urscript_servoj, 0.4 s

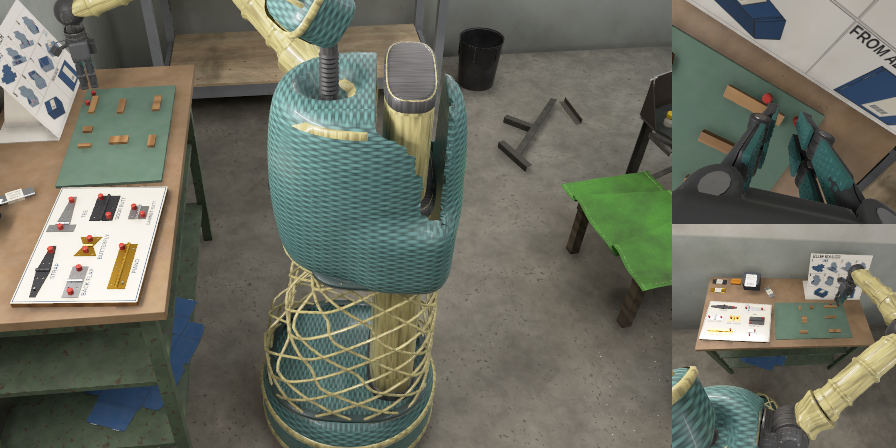R joints 126 46 31 73 -55 -71 -14, 852 -543 76, 0 0 -100, 38 -93 0, 24. Torso joints 500. Base. Camera -41 1354 1208, 4 -74 -67, -100 -5 0
servoj([2.2049, 0.7948, 0.5432, 1.2720, -0.9652, -1.2397, -0.2443])
rq_move(200)
set_torso([0.500])
set_base([0.000, 0.000, 0.0000])

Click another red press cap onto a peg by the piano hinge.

servoj([2.1792, 0.7969, 0.5370, 1.2244, -0.9586, -1.2351, -0.2880])
